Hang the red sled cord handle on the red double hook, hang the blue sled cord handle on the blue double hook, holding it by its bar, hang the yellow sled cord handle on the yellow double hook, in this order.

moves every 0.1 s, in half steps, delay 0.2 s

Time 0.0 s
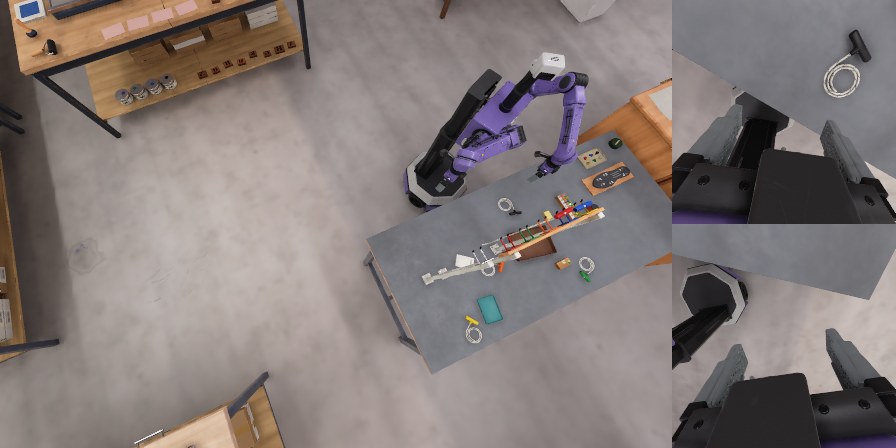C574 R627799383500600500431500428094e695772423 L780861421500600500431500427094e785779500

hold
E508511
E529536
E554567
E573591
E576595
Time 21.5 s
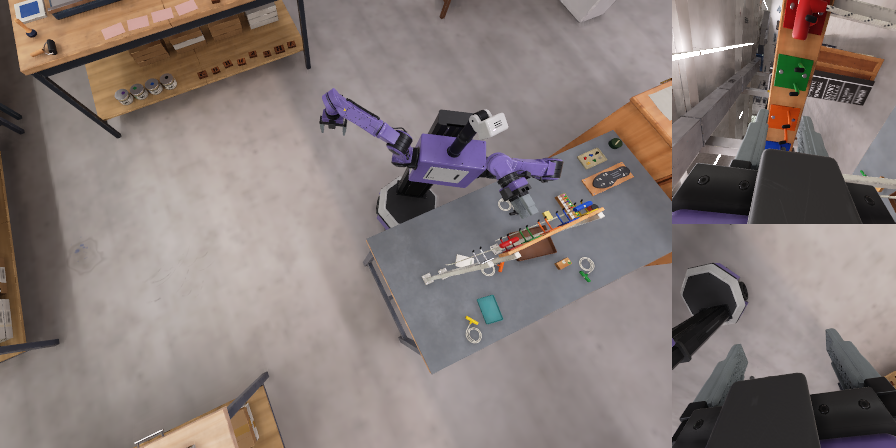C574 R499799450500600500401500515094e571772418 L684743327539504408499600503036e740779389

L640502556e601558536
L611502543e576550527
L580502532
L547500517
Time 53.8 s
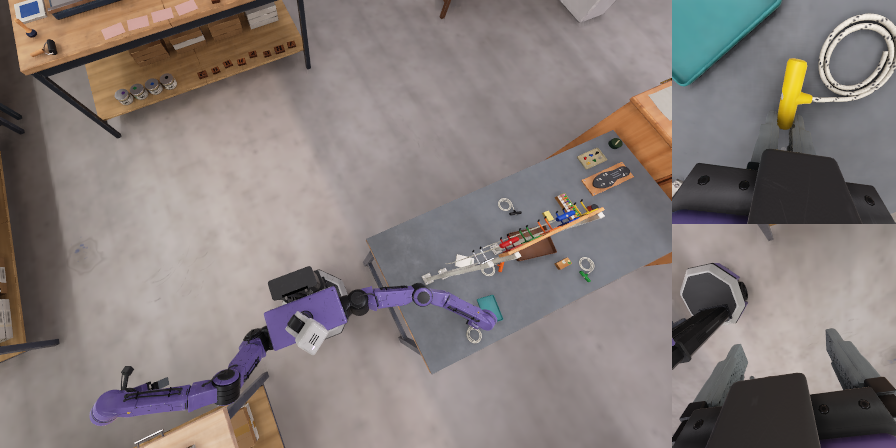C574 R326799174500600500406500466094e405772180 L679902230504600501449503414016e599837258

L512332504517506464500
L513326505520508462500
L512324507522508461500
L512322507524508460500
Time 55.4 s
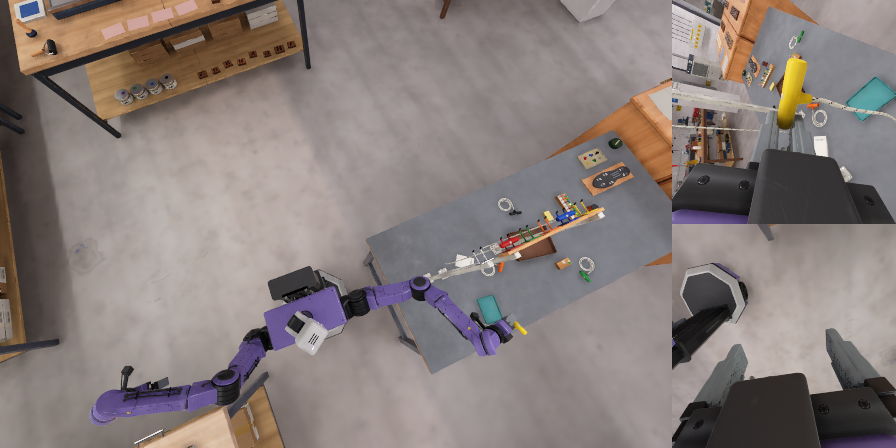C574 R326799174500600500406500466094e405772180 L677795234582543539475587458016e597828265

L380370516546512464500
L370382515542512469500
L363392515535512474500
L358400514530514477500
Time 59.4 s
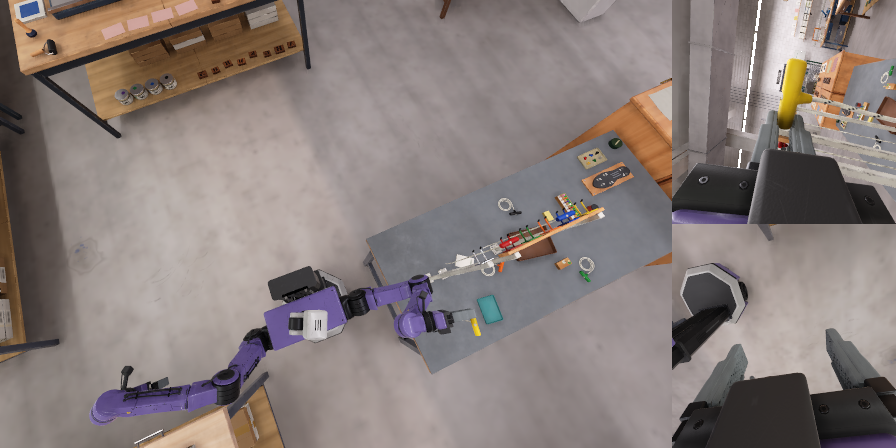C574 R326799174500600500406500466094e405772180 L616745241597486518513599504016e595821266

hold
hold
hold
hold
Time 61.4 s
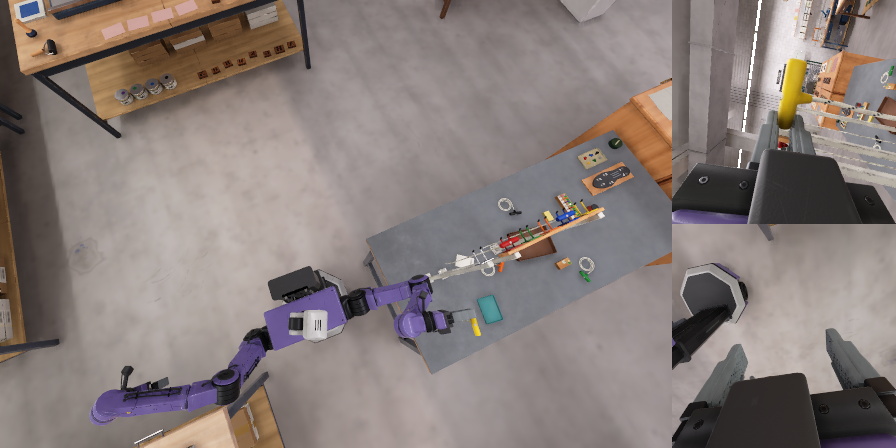C574 R326799174500600500406500466094e405772180 L616745241597486518513599504016e595821266

hold
hold
B499500499
B495500496
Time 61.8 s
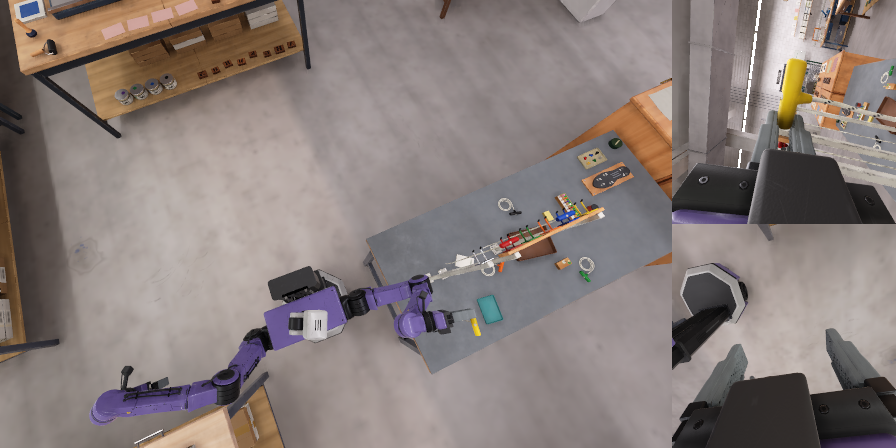C574 R326799174500600500406500466094e405772180 L616745241597486518513599504016e595821266

B490500491
B485500486
B479500481
B474501477
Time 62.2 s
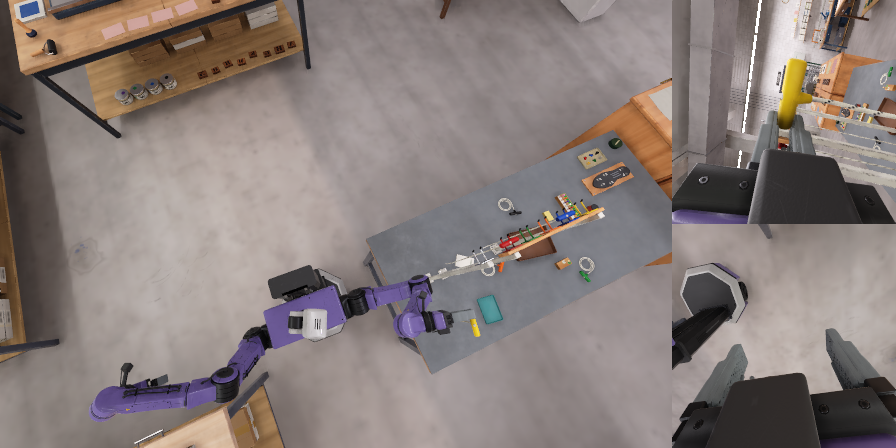C574 R324799178500600500406500467094e404772183 L615745241598486517513599504016e595821267

R498500504 L498500502 B469501473
B465501470
L500500500 B460501467
B455502461
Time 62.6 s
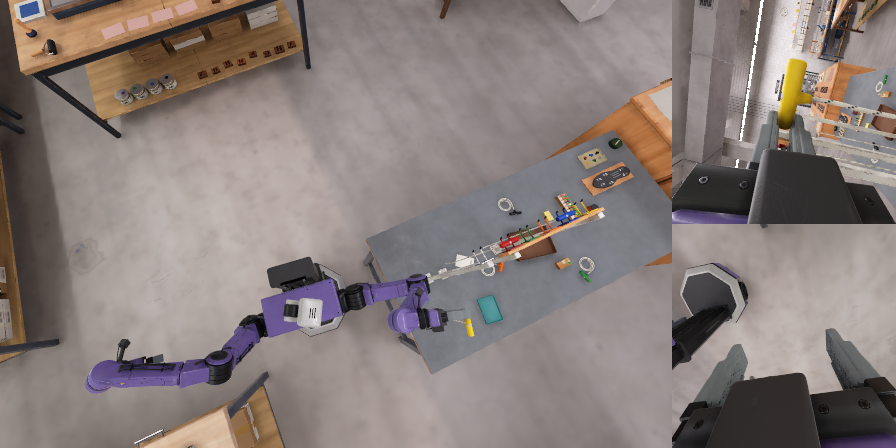C574 R316799198500600500404500474094e397772196 L611745241599486510513599503016e593821268

B451502457
R499500504 L498498502 B447502454
L498498502500502500500 B443503452
B439503447
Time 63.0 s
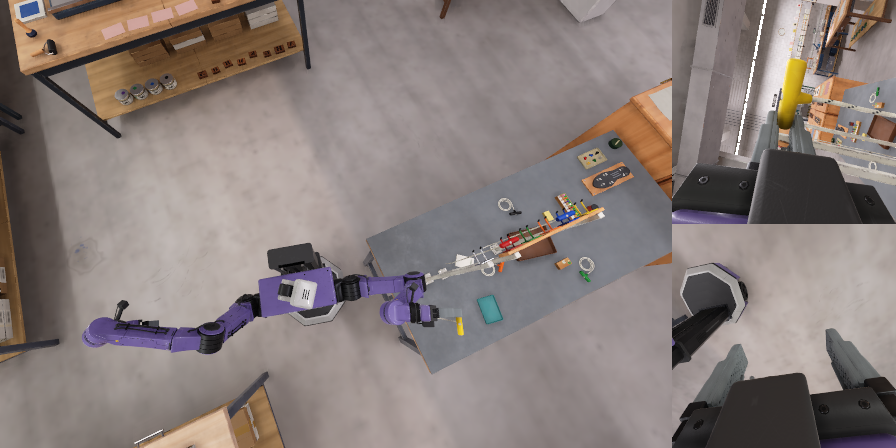C574 R306799233500600500401500485094e386772220 L604745242599486499514599502016e589821271

B436503445
B433503443
R501498504 B430504440
B428504437
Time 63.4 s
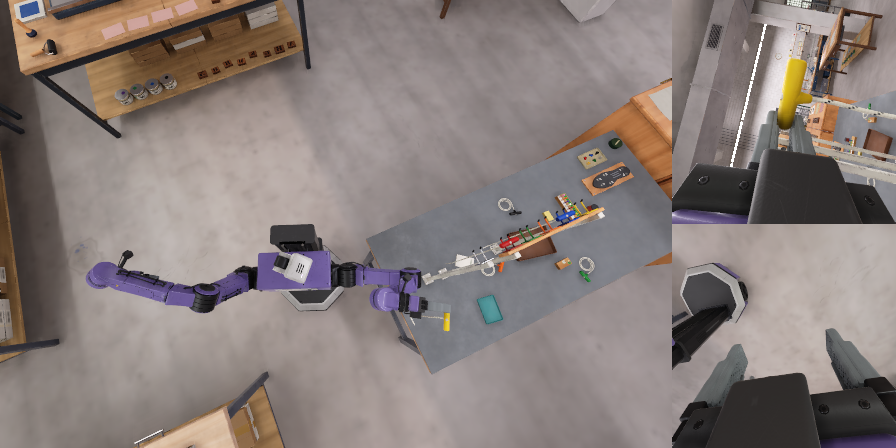C574 R299799281500600500400500499094e377772255 L595745245598486483514599500016e585821276

B426505436
B424505435
B422505434
B421505434
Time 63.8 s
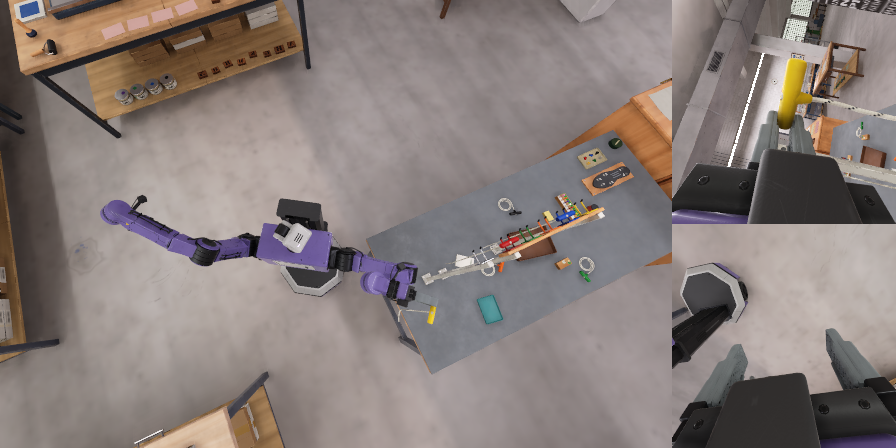C574 R301799339500600500402500518094e372772298 L584745249593486466514599497016e581821281

L503502500 B420505432
B420505432
B420505432
B420505431
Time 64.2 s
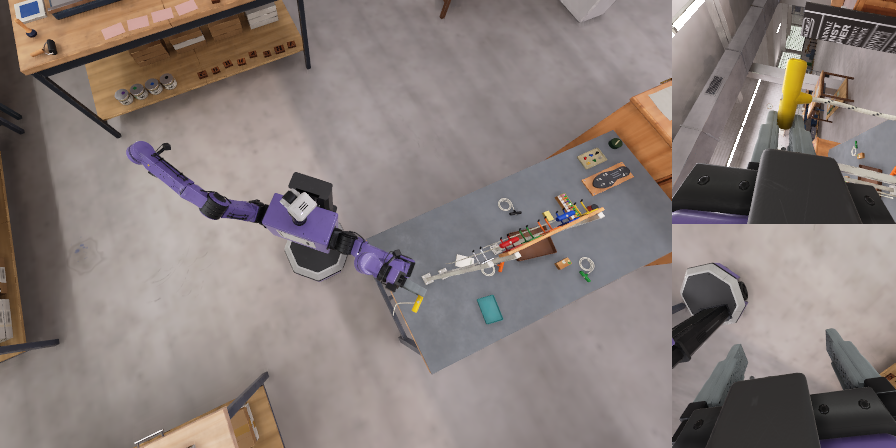C574 R314799399500600500407500536094e376772346 L575745258585486449513599494016e578821289

B421505432
B422505433
B423505434
B425505436
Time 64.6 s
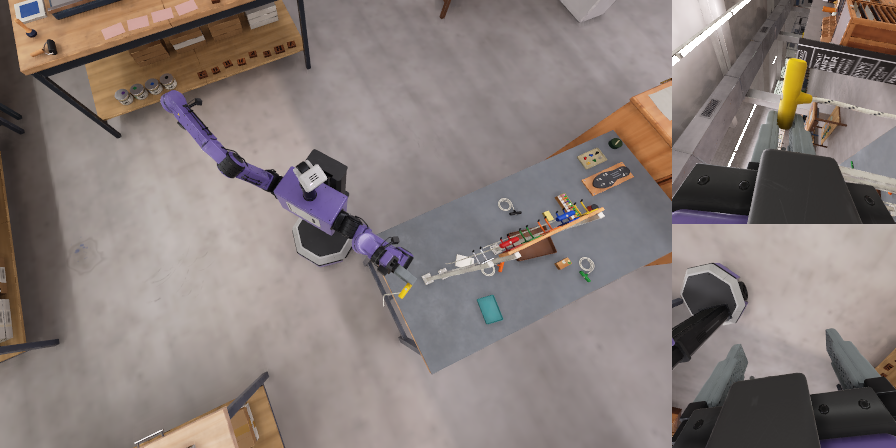C574 R339799457500600500416500554094e390772392 L567745267573486433511599492016e576821298

B427505438
B429505440
B432504443
B435504446
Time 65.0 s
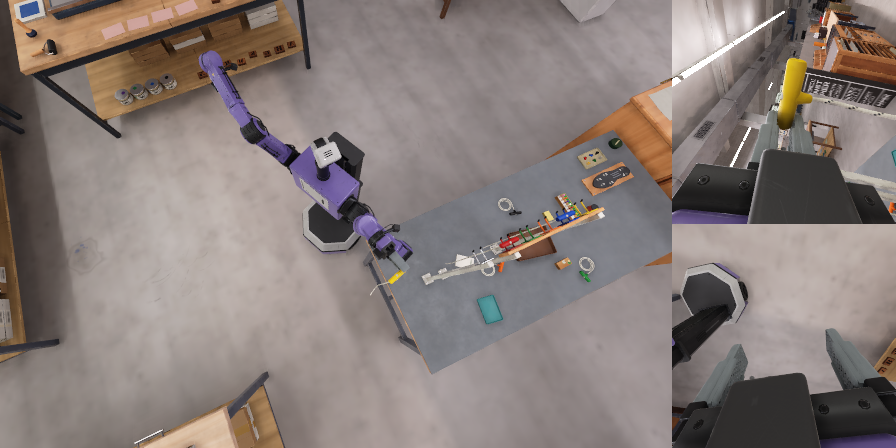C574 R372799506500600500427500568094e410772433 L562745277559486421510599490016e576821306

B438504448
B441504450
R499500497 L501500498 B445503455
B449503459
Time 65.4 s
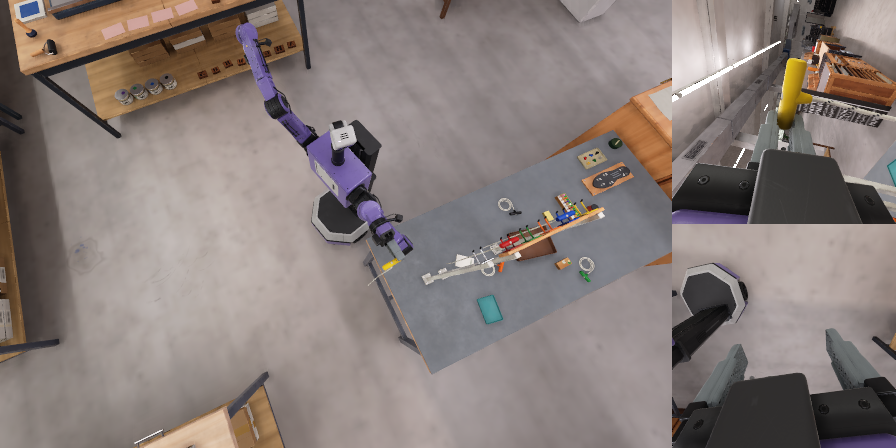C574 R408799543500600500439500579094e434772466 L558745286546486412508599489016e577821312

B454502462
B458502466
B463502472
B467502475
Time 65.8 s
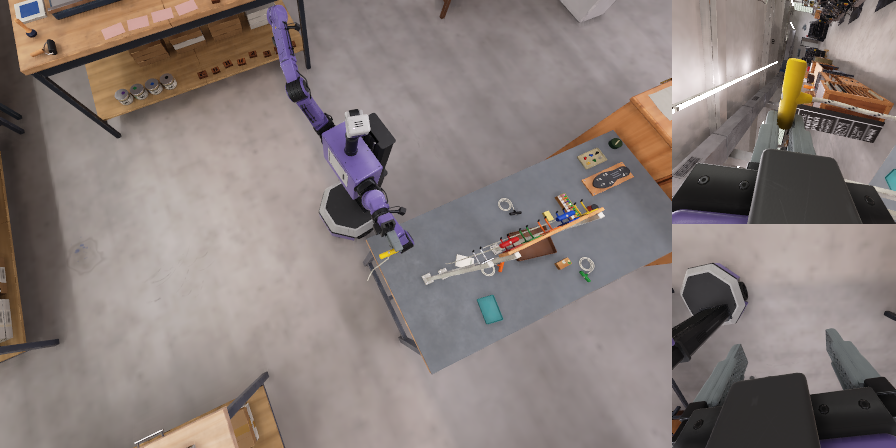C574 R439799567500600500449500586094e457772488 L557745294535486407506599488016e578821318

L500500498 B472501481
R496500498 B477501486
B483501490
L498502498 B488501492
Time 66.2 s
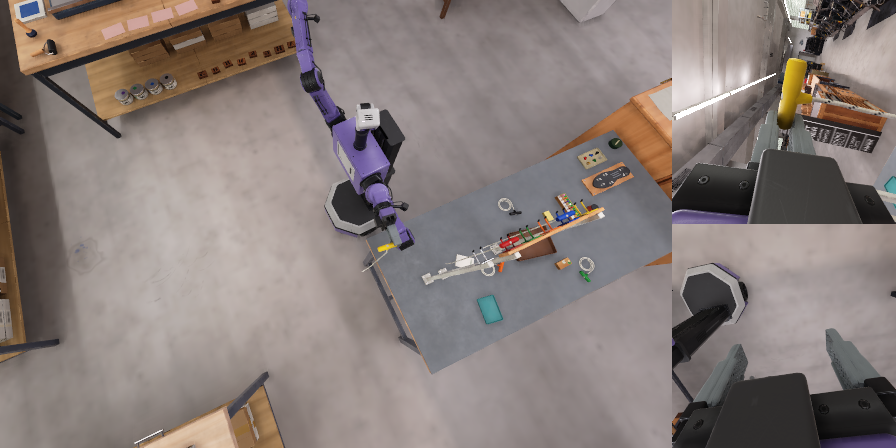C574 R461799580500600500456500590094e473772501 L557745299527486405506599487016e579821321

B493501495
R496500498 L498500500 B496501498
B492501502
B482500508
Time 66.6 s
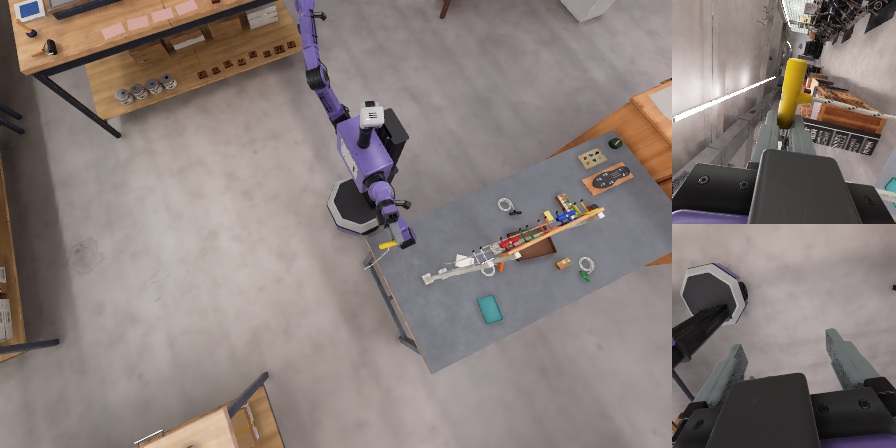C574 R467799583500600500458500591094e480772505 L558745300525486404505599487016e582821322

B470500517
B460499526
L514498505500500502500 B451499532
B443498538
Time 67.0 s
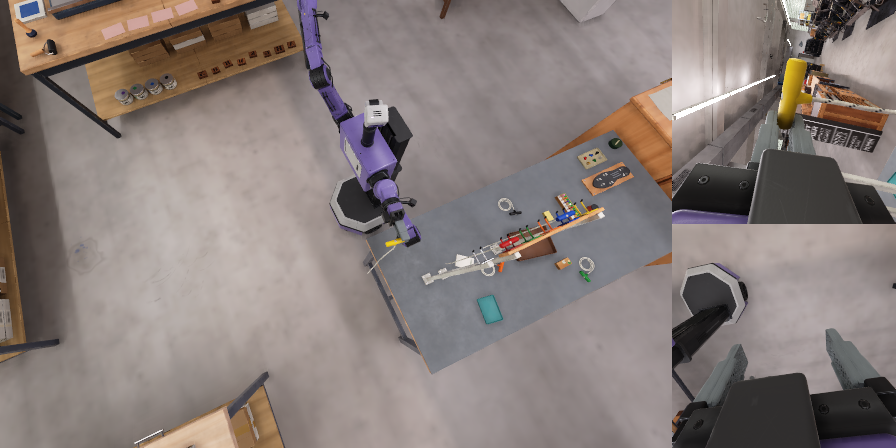C574 R471799585500600500457500590094e485772507 L567745303527486405506599487016e588821325

R500500500 B436497541
L504500503 B431496543
R502500502 B428496542
B427496541
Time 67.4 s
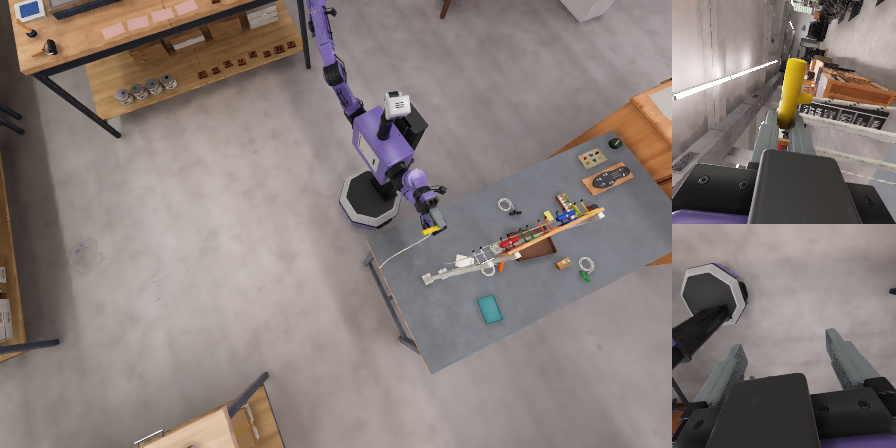C574 R481799588500600500449500586094e501772511 L602745316536487408506599488016e619821339

B429496539
B432496537
B437496533
B443497528
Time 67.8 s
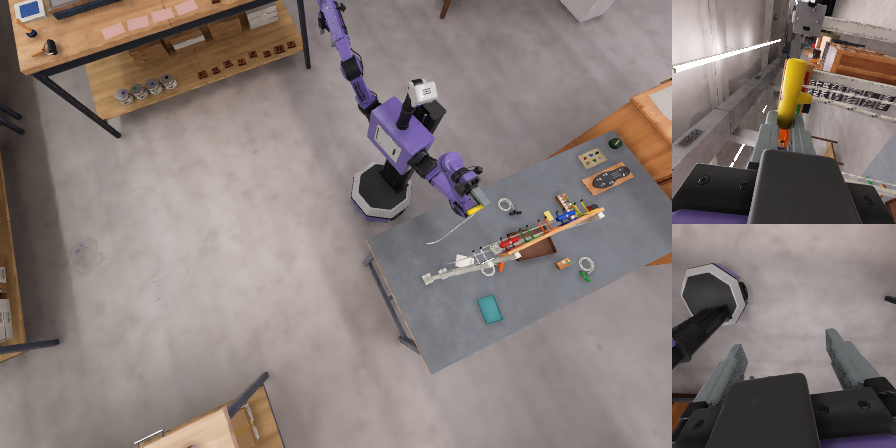C574 R493799593500600500439500580094e520772519 L644745337546487412507599489016e657821361

B451497522
R498500499 L494500498 B460498517
R498500499 L491500496 B471498512
L491500494 B482498505
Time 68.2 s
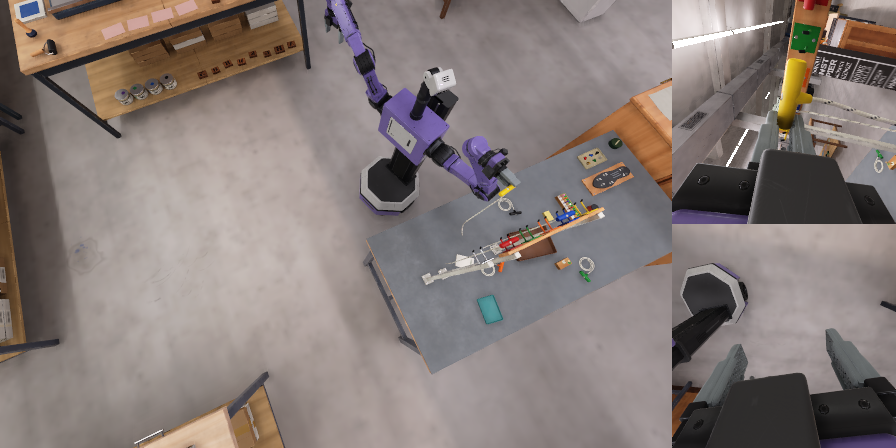C574 R502799598500600500433500574094e536772527 L674745356553487416508599489016e686821381

hold
hold
hold
hold
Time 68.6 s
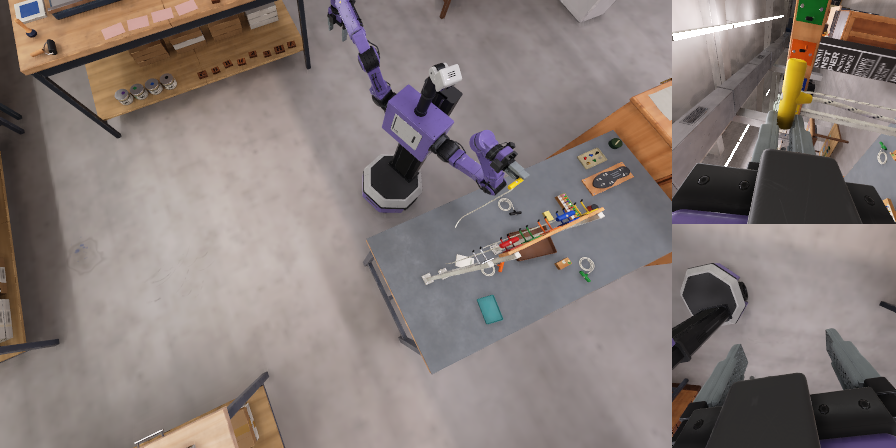C574 R505799601500600500432500573094e541772531 L680745360554487417508599489016e695821389

hold
hold
hold
hold
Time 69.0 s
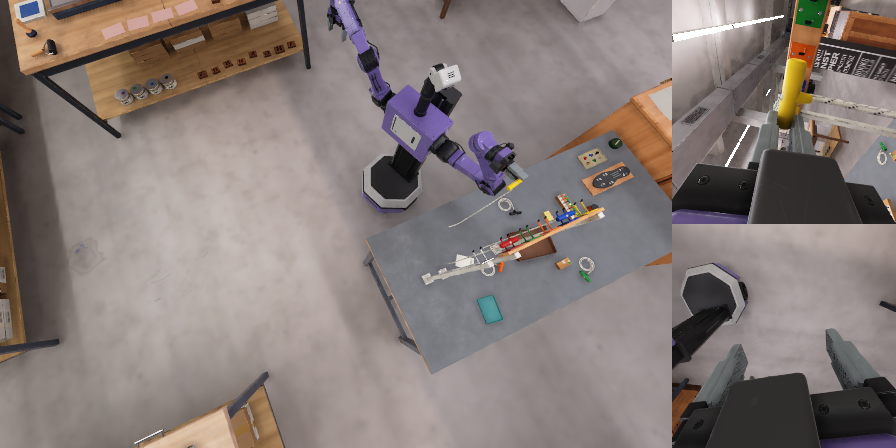C574 R505799601500600500432500573094e541772531 L679745360554487417509599490016e695821389

hold
hold
hold
hold
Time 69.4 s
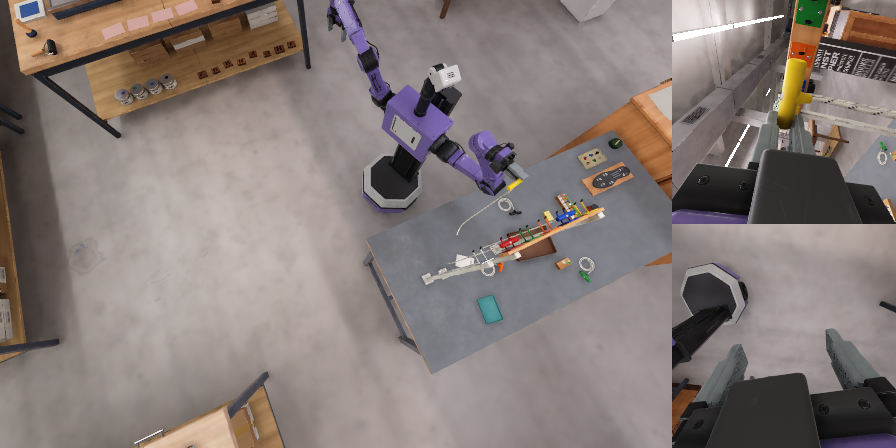C574 R504799601500600500432500573094e541772530 L679745360554487417509599490016e695821389

hold
B500500500
hold
hold
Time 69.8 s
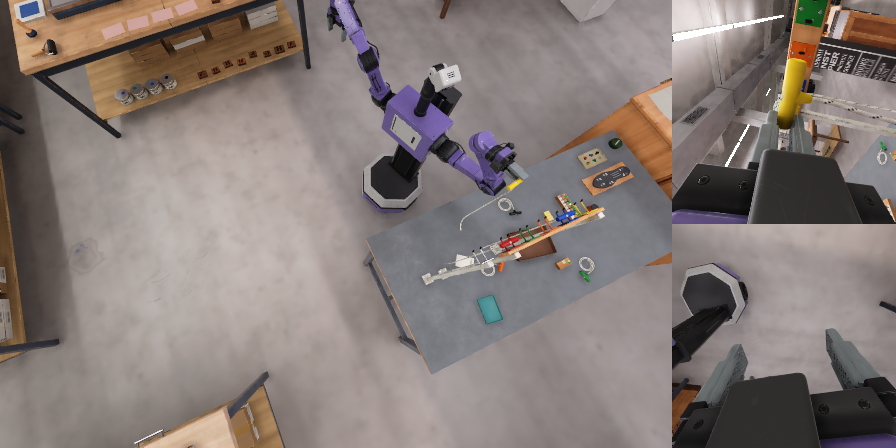C574 R504799601500600500432500573094e541772530 L679745360554487417509599490016e695821389

hold
L515498495506504502500
L534498490509508506500
L568494482512512507500
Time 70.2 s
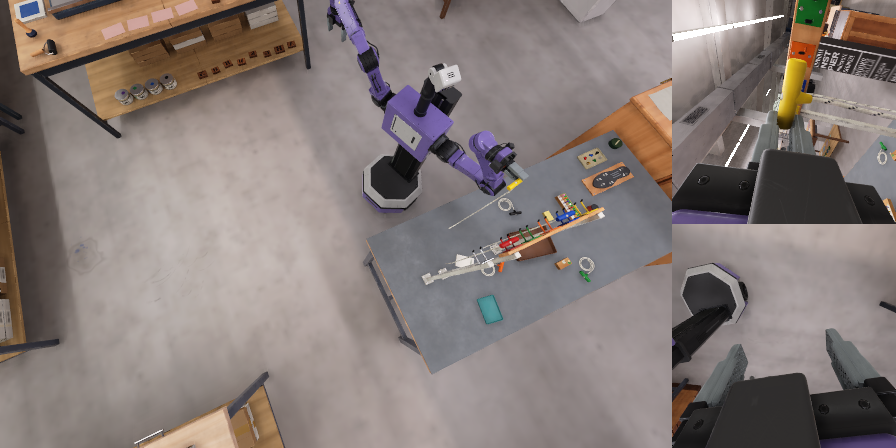C574 R504799601500600500432500573094e541772530 L679745360554487417509599490016e695821389

L599490475513512510500e511514505
L627486470513512510500e513516505
L645482466511510509500e509512504
L655482464510510506500e509504506
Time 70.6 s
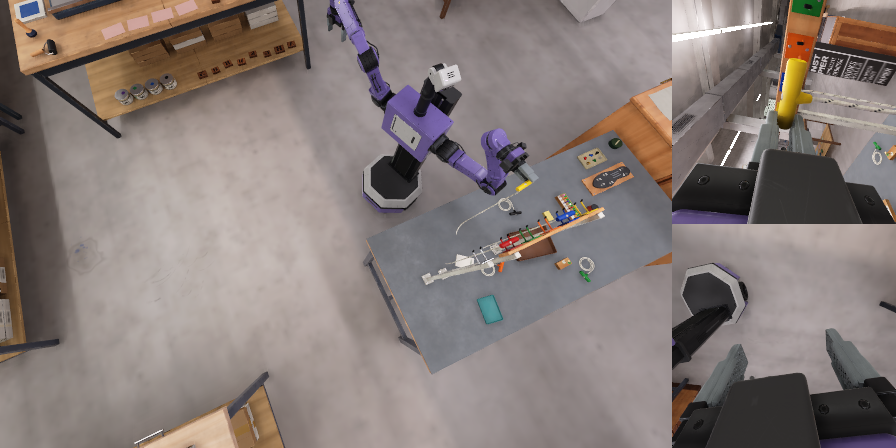C574 R504799601500600500432500573094e541772530 L690744357550495413504600496016e696822390

L657482465510510506500
L650482466510510506500
L635484471509508506500
L605488476509508506500
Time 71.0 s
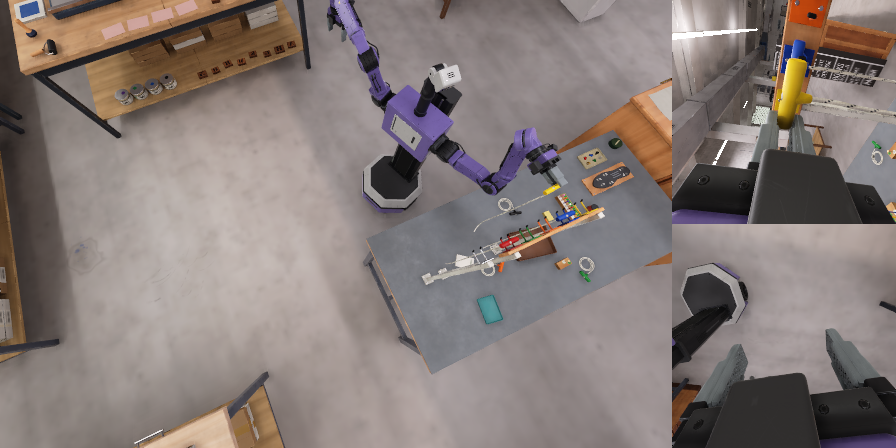C574 R505799601500600500432500573094e541772530 L713741351544503410500600503016e697823390

L574492483507506505500
L541494491506504502500
hold
L506498500
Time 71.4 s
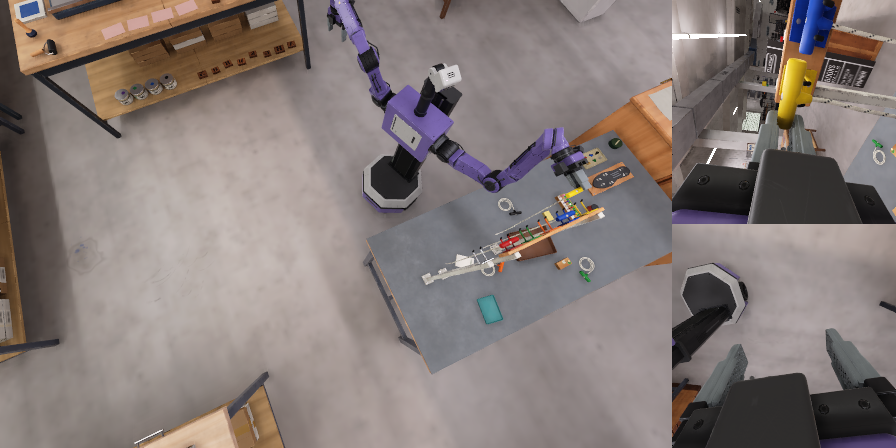C574 R505799601500600500432500573094e541772530 L730740347540509409496600508016e697818392

hold
hold
hold
hold
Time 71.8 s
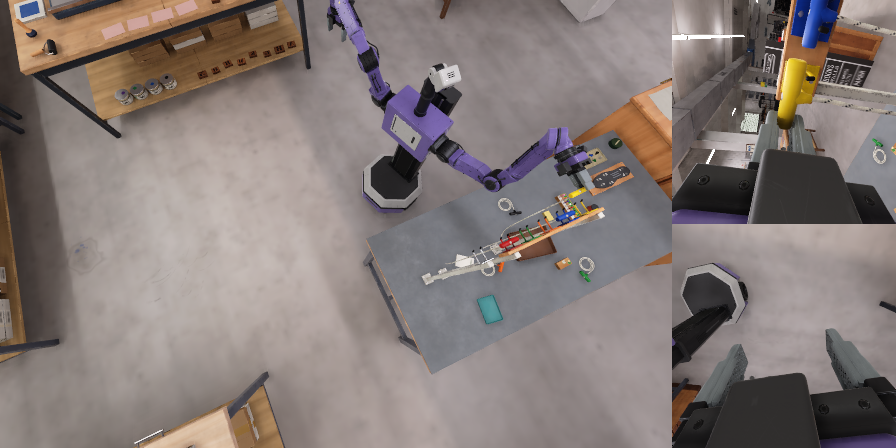C574 R504799601500600500432500573094e541772530 L731739347540510409497600509016e697817392

hold
hold
L507500483
L516500466
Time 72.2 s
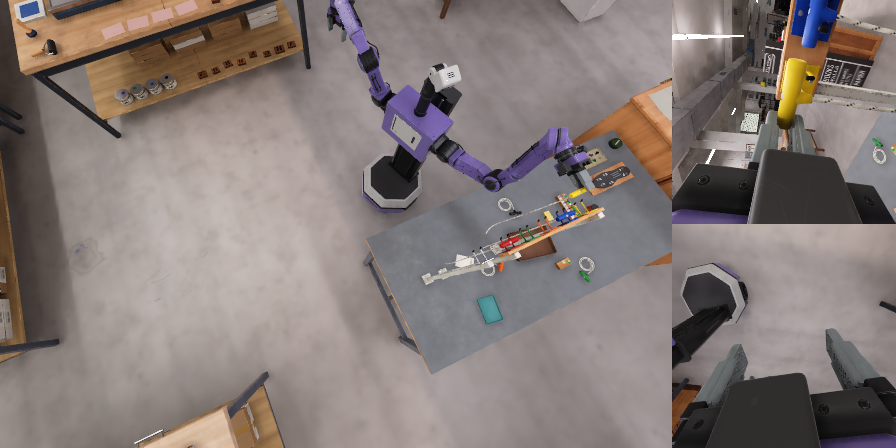C574 R505799601500600500432500573094e541772530 L731739347540510409497600509016e697817392

L524502445
L530504437
L527512440
L523518453
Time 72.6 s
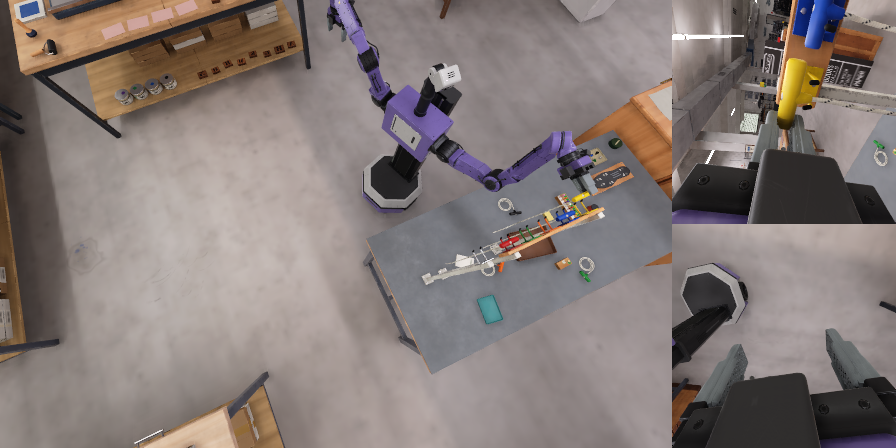C574 R504799601500600500432500573094e541772530 L733739342539510409496599510016e697816392

L514526471
L507528488
L502522496
L500514500499500502500
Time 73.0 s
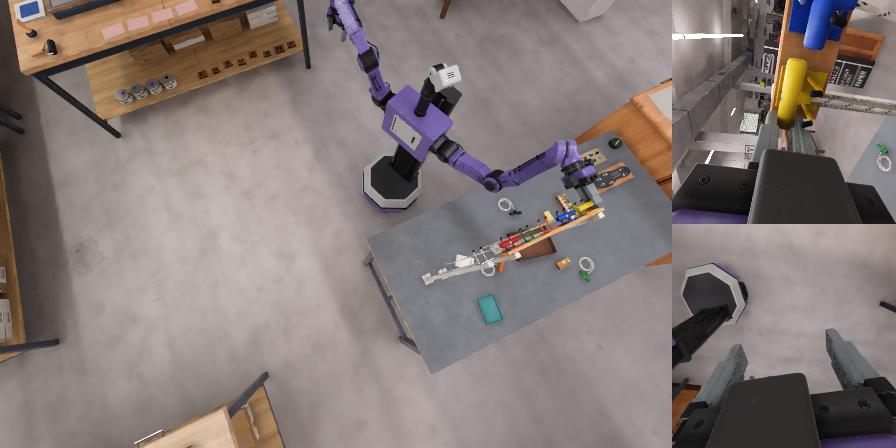C574 R505799601500600500432500573094e541772530 L737742334540510409496600509016e697818392

hold
hold
hold
hold
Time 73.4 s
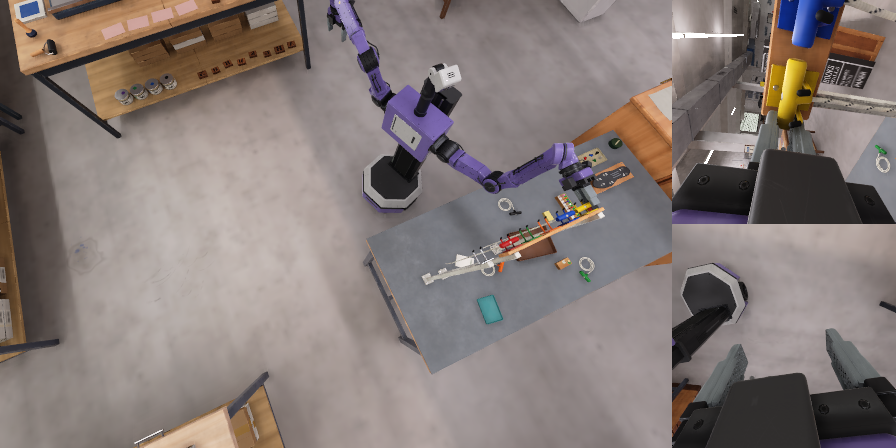C574 R505799601500600500432500573094e541772530 L737745334540510409496600509016e698821392

L500500500500500500520
hold
hold
hold
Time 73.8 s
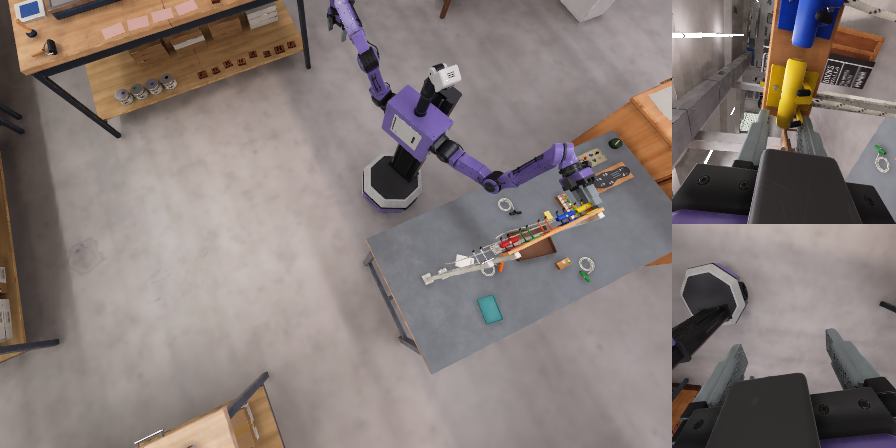C574 R505799601500600500432500573094e541772530 L737745334540510409496600509036e698821392

hold
hold
hold
hold
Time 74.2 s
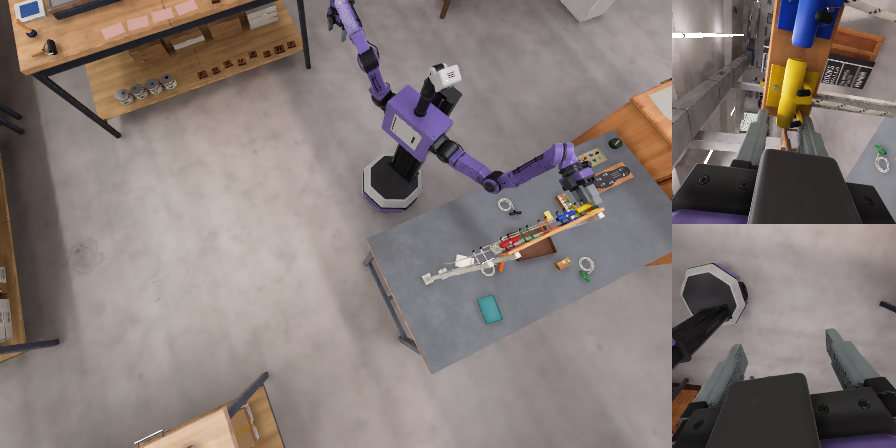C574 R505799601500600500432500573094e541772530 L737745334540510409496600509036e698821392

L495498511
L489496526
L479494547
L472492564
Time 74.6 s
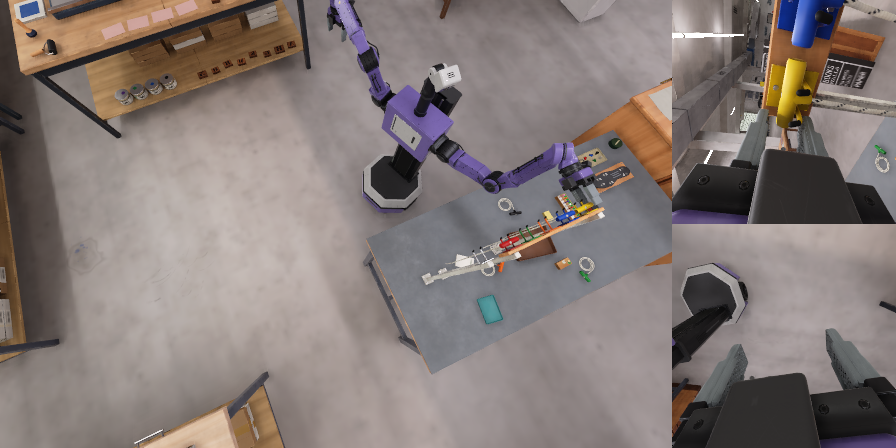C574 R505799601500600500432500573094e541772530 L737745335540510409496600509036e698821392

L467492575
L466492577
L471492566
L478494549
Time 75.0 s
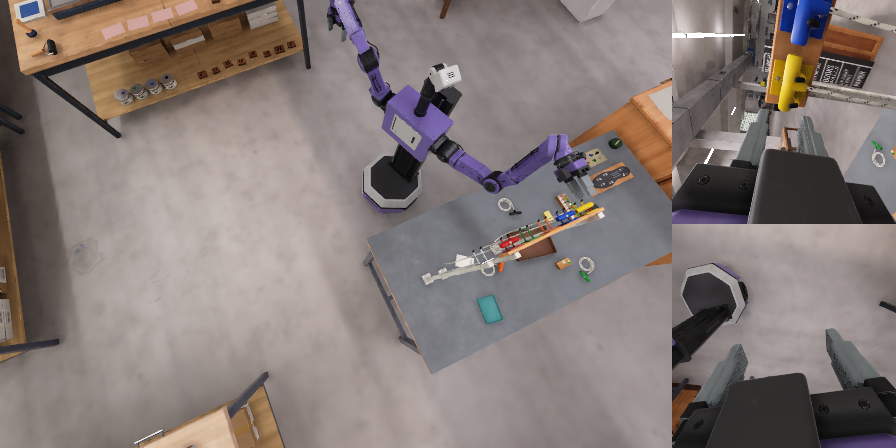C574 R505799601500600500432500573094e541772530 L733743344540509409496600508036e699821392

hold
L495500513
hold
hold
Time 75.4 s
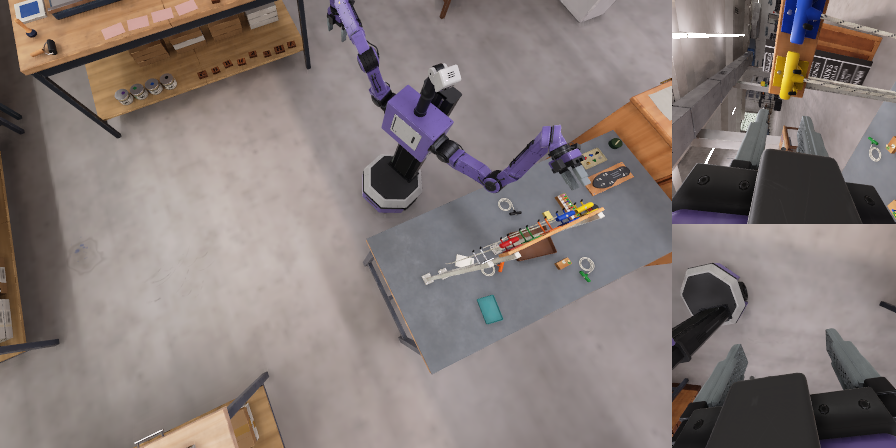C574 R504799601500600500432500573094e541772530 L729743352540509409496600508036e699820392

hold
hold
hold
hold
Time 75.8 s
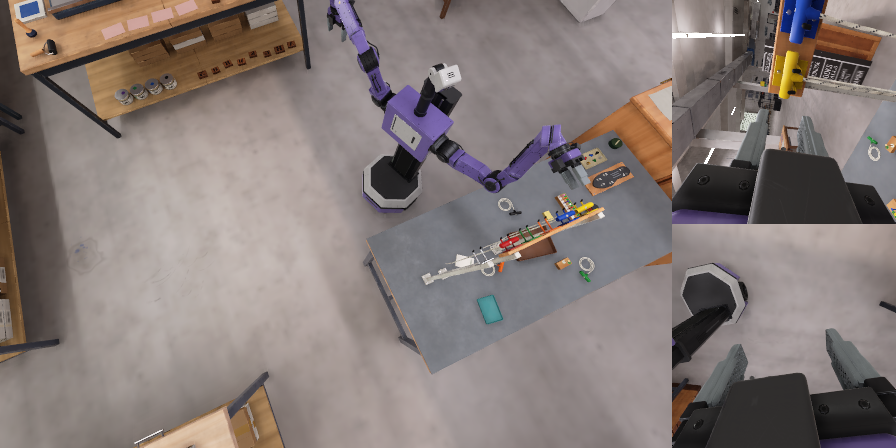C574 R505799601500600500432500573094e541772530 L729743352540510409496600509036e699820392

hold
hold
hold
hold
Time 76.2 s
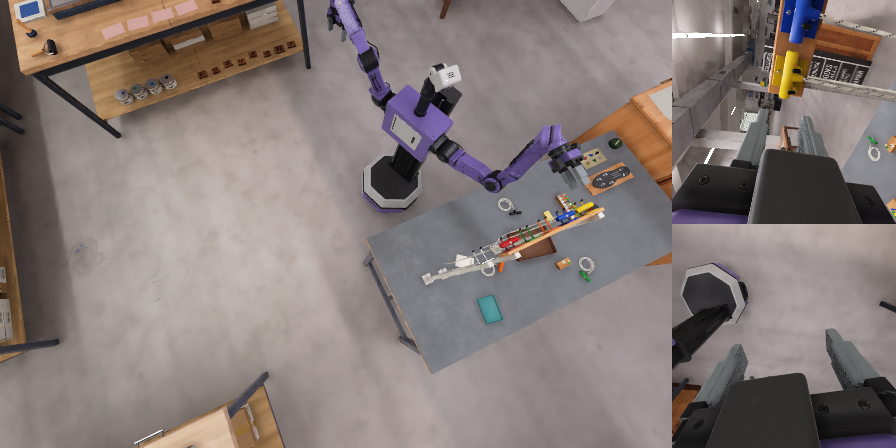C574 R505799601500600500432500573094e541772530 L729743352540510409496600509036e699820392

hold
hold
hold
hold
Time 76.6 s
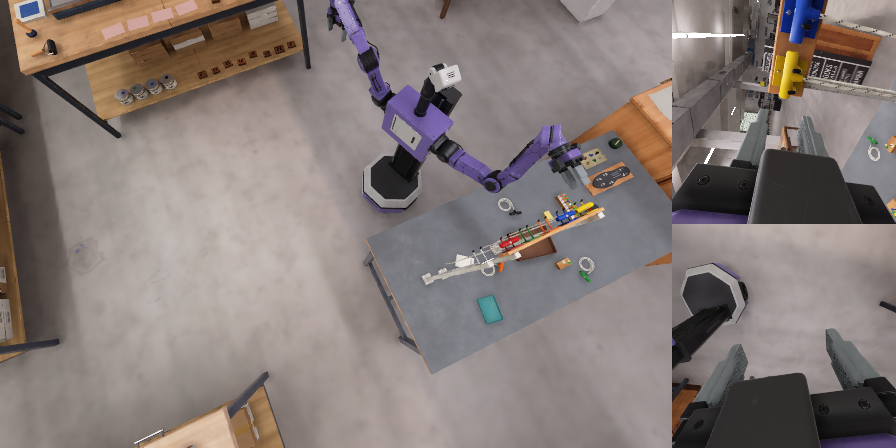C574 R505799601500600500432500573094e541772530 L729743352540510409496600509036e699820392

hold
hold
hold
hold
